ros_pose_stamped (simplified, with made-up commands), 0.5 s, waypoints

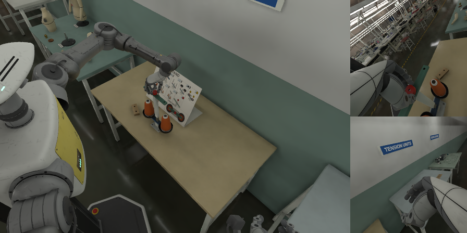R 564 -426 638, 51 57 -65, 74 -67 0, 36, tips 14 24 134, 26 77 136, 7 77 135, -11 43 71. L 511 426 329, 0 0 -100, 98 -21 0, 21, tips 15 -30 134, 26 -67 135, 6 -68 135, -11 -46 60. Base. Camera 307 -472 1192, 22 60 -77, 94 -35 0
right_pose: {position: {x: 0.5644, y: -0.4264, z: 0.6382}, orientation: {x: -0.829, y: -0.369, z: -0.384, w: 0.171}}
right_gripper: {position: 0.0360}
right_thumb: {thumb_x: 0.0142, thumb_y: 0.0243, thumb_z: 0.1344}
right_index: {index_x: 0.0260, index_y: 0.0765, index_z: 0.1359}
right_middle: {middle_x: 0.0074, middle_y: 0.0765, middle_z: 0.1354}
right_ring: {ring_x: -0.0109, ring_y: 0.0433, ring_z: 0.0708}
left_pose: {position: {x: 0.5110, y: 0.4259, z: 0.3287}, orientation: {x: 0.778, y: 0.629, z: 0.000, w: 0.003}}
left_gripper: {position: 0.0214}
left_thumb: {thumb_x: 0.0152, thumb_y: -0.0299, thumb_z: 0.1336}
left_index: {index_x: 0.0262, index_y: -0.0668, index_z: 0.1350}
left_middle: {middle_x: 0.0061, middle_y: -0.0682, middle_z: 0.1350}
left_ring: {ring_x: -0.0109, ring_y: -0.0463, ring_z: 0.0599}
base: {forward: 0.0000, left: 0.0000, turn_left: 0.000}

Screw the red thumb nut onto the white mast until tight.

right_pose: {position: {x: 0.5642, y: -0.4260, z: 0.6384}, orientation: {x: -0.831, y: -0.370, z: -0.379, w: 0.170}}
right_thumb: {thumb_x: 0.0139, thumb_y: 0.0227, thumb_z: 0.1344}
right_middle: {middle_x: 0.0074, middle_y: 0.0762, middle_z: 0.1354}
right_ring: {ring_x: -0.0109, ring_y: 0.0433, ring_z: 0.0709}
left_pose: {position: {x: 0.5109, y: 0.4259, z: 0.3294}, orientation: {x: 0.777, y: 0.630, z: 0.000, w: 0.002}}
left_gripper: {position: 0.0368}
left_thumb: {thumb_x: 0.0139, thumb_y: -0.0218, thumb_z: 0.1342}
left_index: {index_x: 0.0253, index_y: -0.0780, index_z: 0.1352}
left_middle: {middle_x: 0.0073, middle_y: -0.0785, middle_z: 0.1355}
left_ring: {ring_x: -0.0109, ring_y: -0.0443, ring_z: 0.0639}
